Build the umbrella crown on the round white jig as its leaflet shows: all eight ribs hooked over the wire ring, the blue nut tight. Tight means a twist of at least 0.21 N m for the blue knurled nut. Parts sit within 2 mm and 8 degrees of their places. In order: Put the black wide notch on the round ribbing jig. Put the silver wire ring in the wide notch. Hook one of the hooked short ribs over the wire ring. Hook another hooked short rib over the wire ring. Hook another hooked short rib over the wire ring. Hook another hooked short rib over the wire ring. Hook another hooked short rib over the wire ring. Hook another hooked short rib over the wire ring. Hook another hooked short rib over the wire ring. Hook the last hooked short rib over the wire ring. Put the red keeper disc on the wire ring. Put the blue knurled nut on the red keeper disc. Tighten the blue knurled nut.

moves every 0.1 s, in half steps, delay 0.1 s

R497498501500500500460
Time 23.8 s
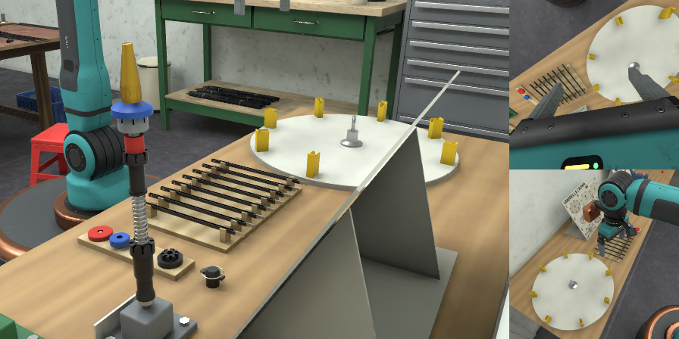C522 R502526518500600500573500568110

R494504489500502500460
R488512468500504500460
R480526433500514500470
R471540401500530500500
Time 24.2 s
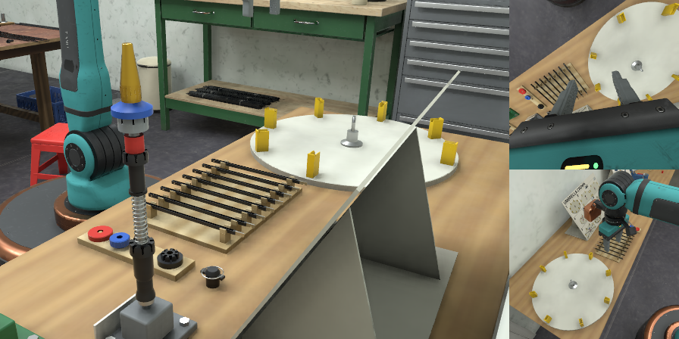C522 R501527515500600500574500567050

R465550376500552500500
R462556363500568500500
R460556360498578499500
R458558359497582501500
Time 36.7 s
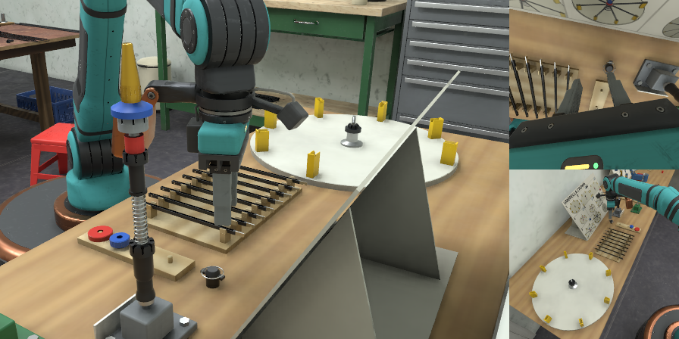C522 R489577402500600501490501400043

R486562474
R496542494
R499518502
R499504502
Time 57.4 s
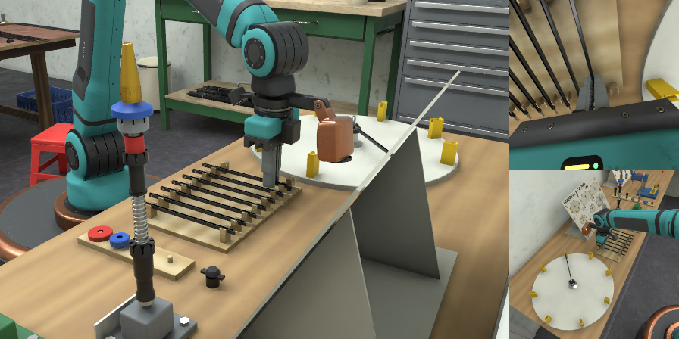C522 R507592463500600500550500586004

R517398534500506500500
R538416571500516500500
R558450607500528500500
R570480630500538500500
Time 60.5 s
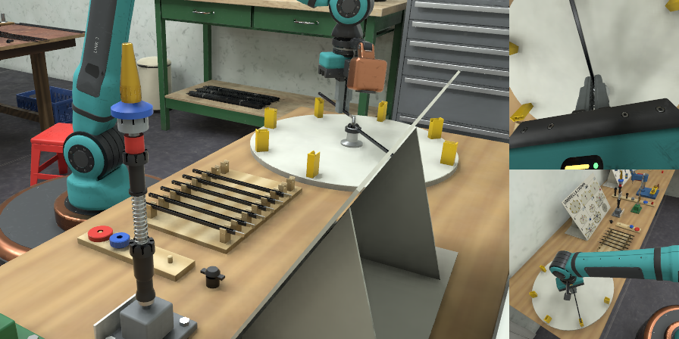C522 R548582539500600500597500525004

R497516501
R497512501
R497506501
hold
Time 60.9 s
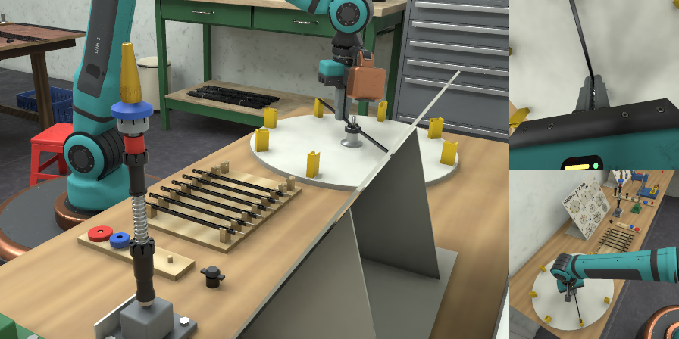C522 R548586539500600500597500525004

hold
hold
R498498499500500500514
hold
hold
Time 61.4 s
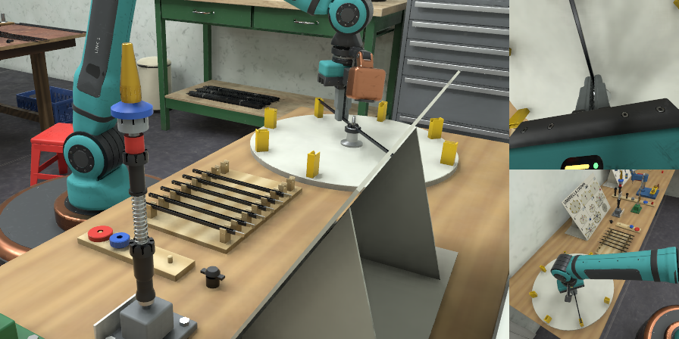C522 R548586539500600500597500525005

hold
R497494501
R497478501
R495456496
R481438469499496497500
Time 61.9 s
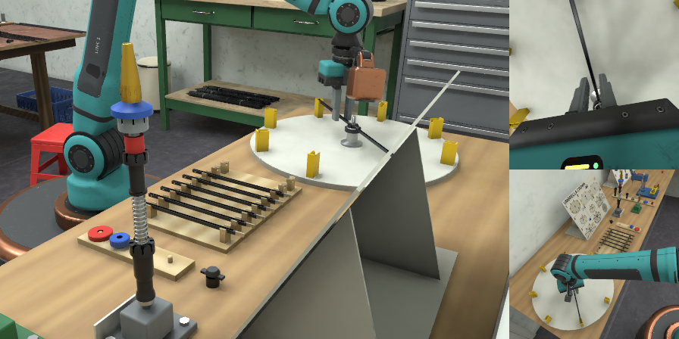C522 R548585539499600500597501525018

R463434437500490500500
R446450404500480500500
R435472384500470500500
R429490374500464500500
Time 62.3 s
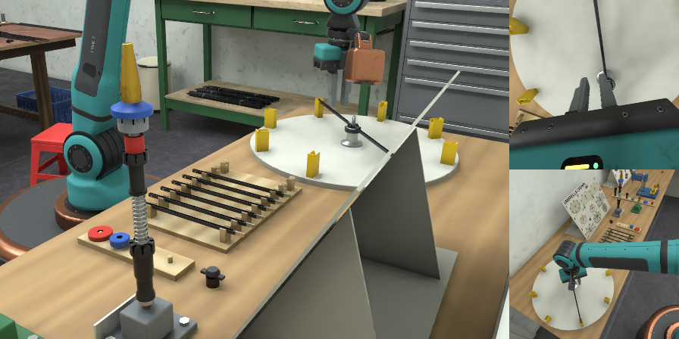C522 R543575530500600500595500530018

R427496373500462500500
R427498373498462499500
R428498371498462499500
R426498370497462501500
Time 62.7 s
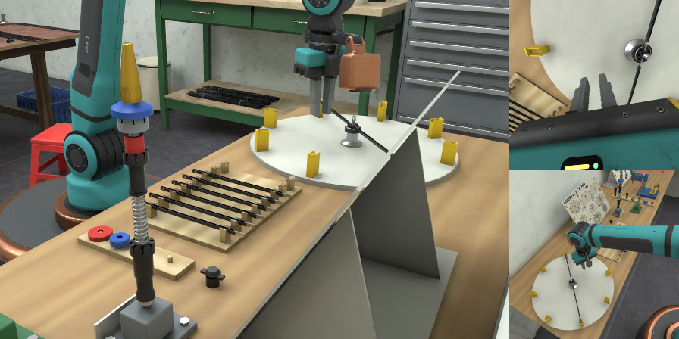C522 R531574507500600501586499551018

R426498370497462501500
R426500370497462501500
R428500371500462500500
R430508372499462502500
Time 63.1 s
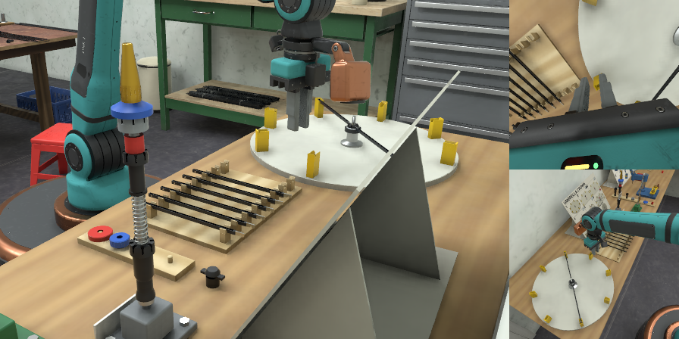C522 R518574483501600500571500570018

R431518377499466502500
R442538398497474501500
R457558427498482499500
R477560460
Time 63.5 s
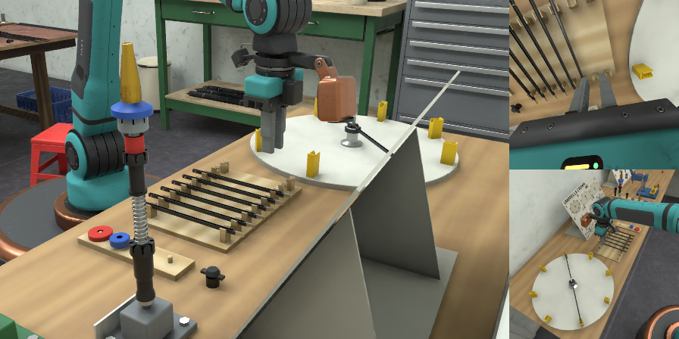C522 R506577461500600501554499584018

R490550484
R497526496
R499510502
hold
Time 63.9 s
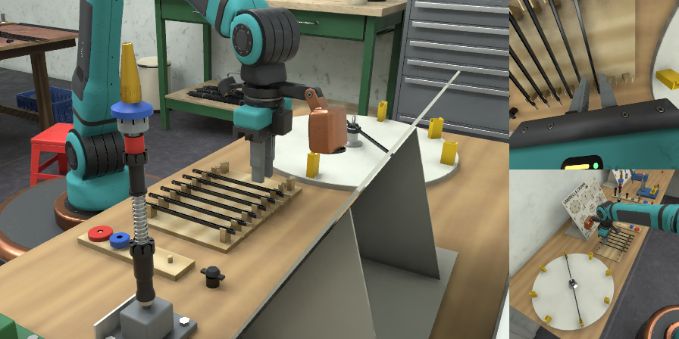C522 R502587456501600500551500586018

hold
R499498502
hold
R500498504
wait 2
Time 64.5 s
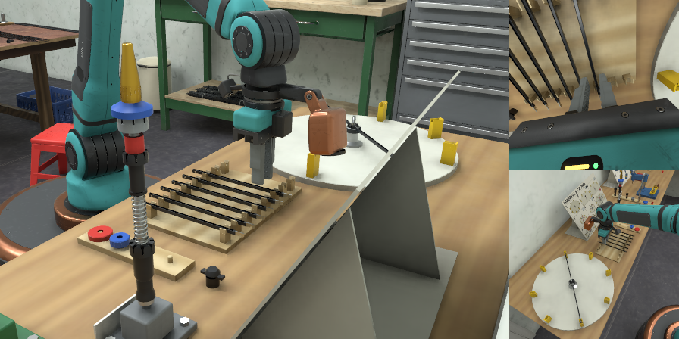C522 R503587456500600500551500586018

hold
R499512502
R499524502
R499530502
R500522500500500500494
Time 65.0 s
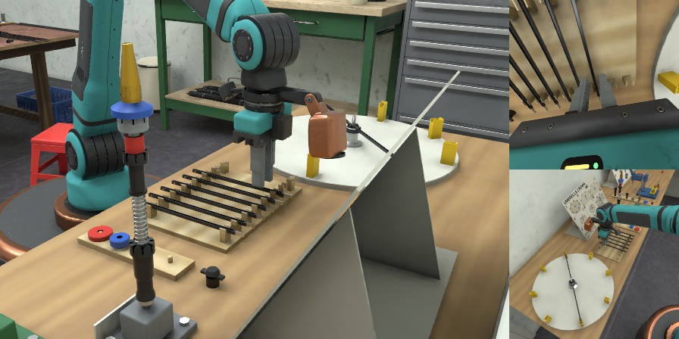C522 R503589456501600500551500586018

R499512502
R499504502500500500496
hold
R499496502500500500497
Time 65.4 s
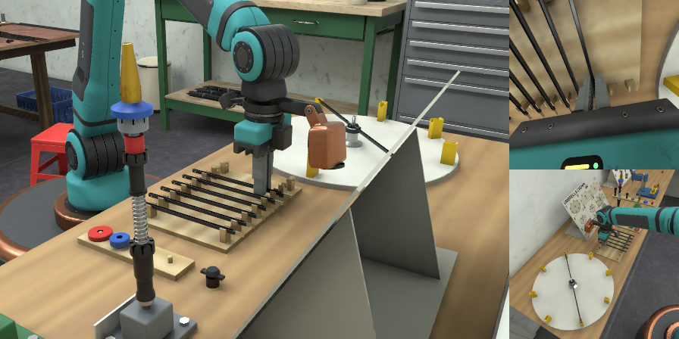C522 R503593456500600500551500586006

hold
R497494501
R497478501
R501454503
